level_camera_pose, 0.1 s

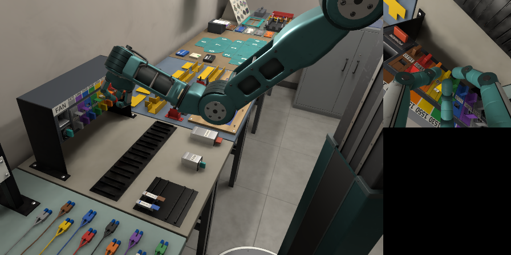R -214 488 828, -34 88 32, -29 23 -93, 14, tips 0 -20 153, 16 9 152, -7 4 147. Base. Camera 684, 4 58 82, 100 -7 0
R447622457466588532471523407014t500500500i500500500m500500500 B500500500

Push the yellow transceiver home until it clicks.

R442622458466588532471523407025i500499500m485508507
